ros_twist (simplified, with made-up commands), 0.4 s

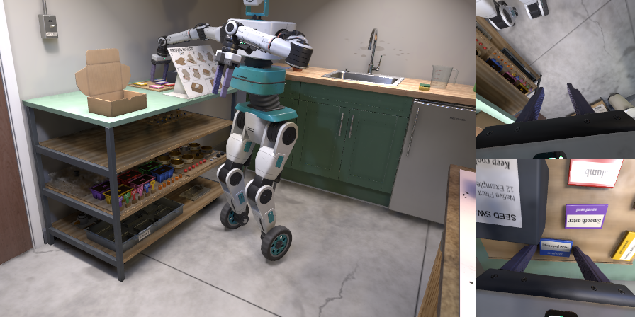R 160 -863 875, 7 -23 -97, 96 27 0, 95. L 403 179 1001, 24 -3 -97, 11 99 0, 60. Base. Camera 1283 1402 1307, -59 -72 -37, -79 62 5

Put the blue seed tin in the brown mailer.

right_twist: {linear: {x: 0.000, y: 0.000, z: 0.007}, angular: {x: 0.00, y: 0.00, z: 0.00}}
right_gripper: {position: 0.070}
left_twist: {linear: {x: 0.000, y: 0.000, z: 0.000}, angular: {x: 0.00, y: 0.00, z: 0.00}}
left_gripper: {position: 0.060}
cmd_vel: {linear: {x: 0.000, y: 0.000}, angular: {z: 0.000}}
